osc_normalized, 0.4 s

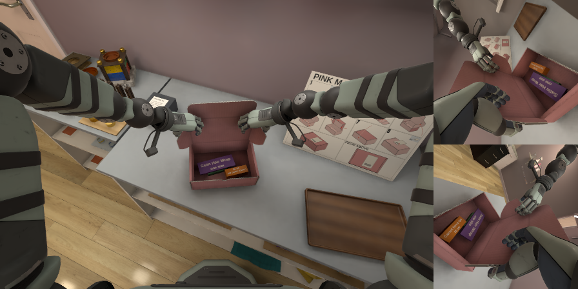R 549 -121 194, 32 2 -95, 9 99 5, 52, tips 10 9 106, 18 71 106, 3 76 105, -8 76 102. L 531 90 201, 33 3 -94, -24 97 -5, 43, tips 10 -12 105, 18 -67 105, 4 -69 105, -9 -72 102. Base. Head 0 54. Camera 128 -1 710, 58 0 -82, 0 -100 0

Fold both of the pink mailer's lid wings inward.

[-0.036, 0.104, 0.017, 0.079, 0.004, -0.231, -0.13, 0.002, 0.021, -0.008, 0.000, -0.019, -0.007, 0.001, -0.024, -0.001, -0.001, -0.029, -0.002, -0.018, -0.109, 0.011, -0.072, -0.002, 0.235, 0.41, -0.003, -0.022, -0.001, 0.000, 0.039, -0.001, 0.000, 0.047, -0.006, 0.004, 0.060, 0.000, 0.000, 0.000, 0.000, 0.000, 0.000]
